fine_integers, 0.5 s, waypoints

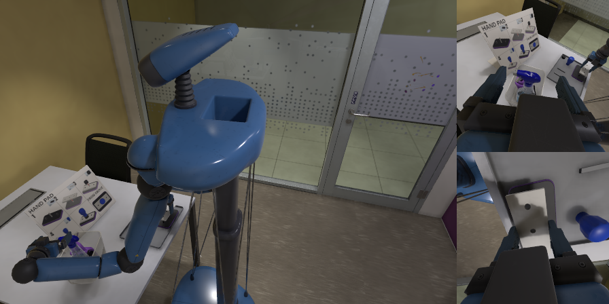R 288 -237 81, 0 0 -100, 99 -14 0, 56. L 545 243 376, 33 -85 -41, -93 -36 0, 94. Base. Camera -252 834 1281, 13 -82 -56, -99 -16 0
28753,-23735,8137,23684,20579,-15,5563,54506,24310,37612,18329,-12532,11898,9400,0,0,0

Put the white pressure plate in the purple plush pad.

29168,-24033,7989,23684,20573,-6,4972,54503,24322,37610,18328,-12531,11899,9400,-1,6,2
